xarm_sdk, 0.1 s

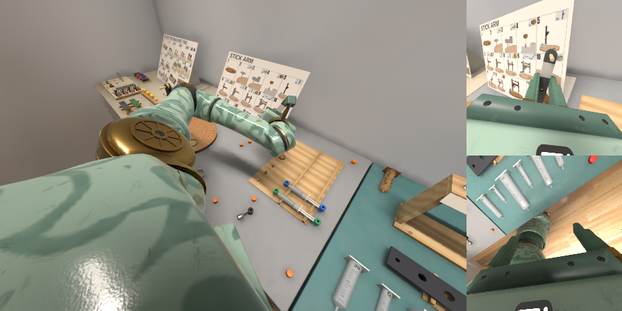R 346 -222 254, 0 0 -100, 0 -100 0, 110. L 517 476 150, 59 78 -20, 66 -61 -44, 19. Base. Head 66 46. Camera 161 74 456, 28 64 -72, 91 -41 0
right.set_servo_cartesian([346.2, -222.3, 253.7, -179.9, 0.3, 0.1])
right.set_gripper_position(850)
left.set_servo_cartesian([517.2, 475.7, 150.5, -114.9, -61.1, -14.9])
left.set_gripper_position(145)
base.move(0.0, 0.0, 0.0)
head.move(66.0, 45.8)

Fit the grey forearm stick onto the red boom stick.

right.set_servo_cartesian([346.3, -222.4, 253.6, -180.0, 0.2, 0.1])
left.set_servo_cartesian([485.4, 506.2, 161.5, -90.3, -50.5, -35.9])
left.set_gripper_position(0)
base.move(-0.1, 0.2, 0.0)
